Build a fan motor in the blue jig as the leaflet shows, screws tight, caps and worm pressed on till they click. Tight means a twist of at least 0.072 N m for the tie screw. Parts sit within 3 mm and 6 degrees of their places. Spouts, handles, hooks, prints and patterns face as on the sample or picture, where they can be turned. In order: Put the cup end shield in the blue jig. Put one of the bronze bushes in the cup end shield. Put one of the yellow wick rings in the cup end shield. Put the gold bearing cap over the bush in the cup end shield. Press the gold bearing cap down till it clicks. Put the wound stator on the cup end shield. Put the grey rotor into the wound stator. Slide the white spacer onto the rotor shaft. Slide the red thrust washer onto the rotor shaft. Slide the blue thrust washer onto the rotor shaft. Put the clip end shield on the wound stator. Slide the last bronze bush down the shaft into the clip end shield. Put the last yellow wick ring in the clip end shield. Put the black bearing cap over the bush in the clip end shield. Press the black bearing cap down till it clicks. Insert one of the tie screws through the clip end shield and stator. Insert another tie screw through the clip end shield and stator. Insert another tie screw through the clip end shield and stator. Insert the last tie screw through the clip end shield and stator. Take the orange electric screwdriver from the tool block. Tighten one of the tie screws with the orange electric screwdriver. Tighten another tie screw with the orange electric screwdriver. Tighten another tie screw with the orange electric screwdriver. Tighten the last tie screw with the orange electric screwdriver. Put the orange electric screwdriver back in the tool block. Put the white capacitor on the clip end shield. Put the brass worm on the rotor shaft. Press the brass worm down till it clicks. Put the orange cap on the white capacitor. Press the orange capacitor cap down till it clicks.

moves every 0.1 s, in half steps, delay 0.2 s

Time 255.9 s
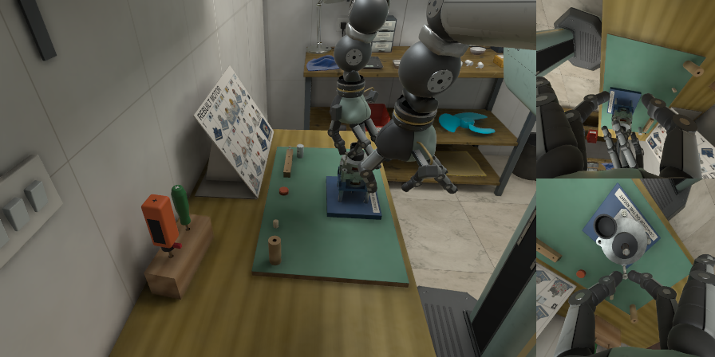C536 R545609426505600496567494426006t500486645i523597634m500511647r477598633e573504489 L553596373499599517400499499046t500533645i523398630m500469646r477398630e576510293

hold
hold
hold
hold
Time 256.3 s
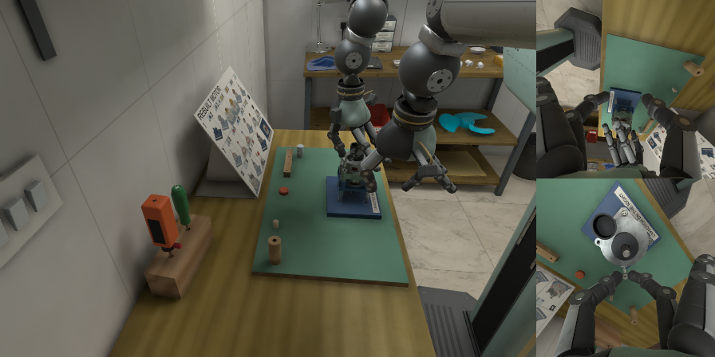C536 R545610426504600496567494426006t500486645i523597634m500511647r477598633e573504489 L553596373499599517400499499046t500533645i523398630m500469646r477398630e576510292

hold
hold
R504500502
hold
R502498503
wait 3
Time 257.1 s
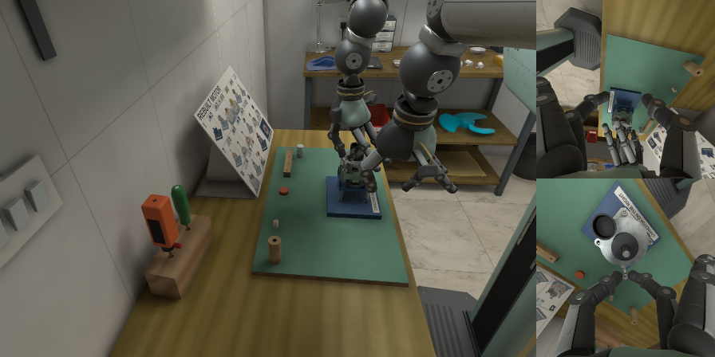C536 R545610426504600496567494426006t500486645i523597634m500511647r477598633e573505489 L553596373499599517400499499046t500533645i523398630m500469646r477398630e576510292

R502504503
R502508503
R501508502
R503506500
R503504500
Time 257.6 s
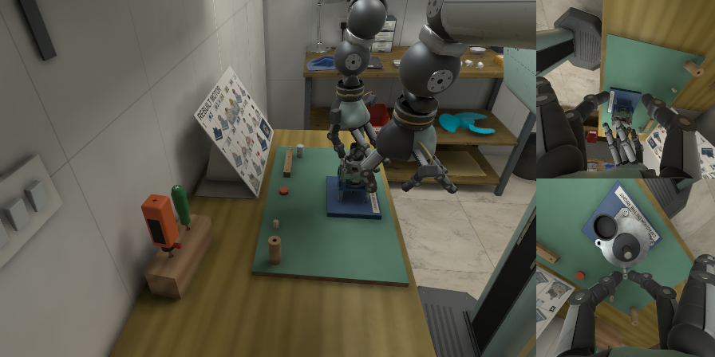C536 R545611427504600496567494426006t500486645i523597634m500511647r477598633e573506489 L553596373499599517400499499046t500533645i523398630m500469646r477398630e576510292

R504502502
hold
hold
R503500500
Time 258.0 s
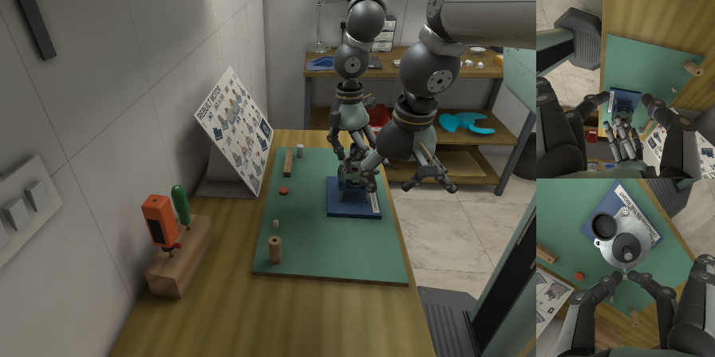C536 R545612427504600496567494426006t500487645i523597634m500511647r477598633e573506489 L553596373499599517400499499046t500533645i523398630m500469646r477398630e576510292

hold
hold
hold
R502496503
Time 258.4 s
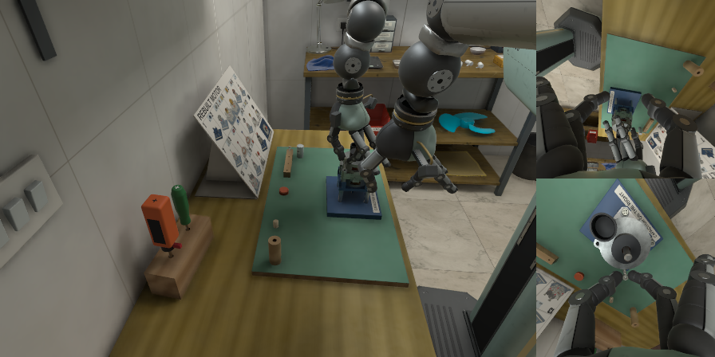C536 R545612427504600496567494426006t500487645i523597634m500511647r477598633e573506489 L553596373499599517400499499046t500533645i523398630m500469646r477398630e576510292

R502492503
R501490502
R503490500
hold
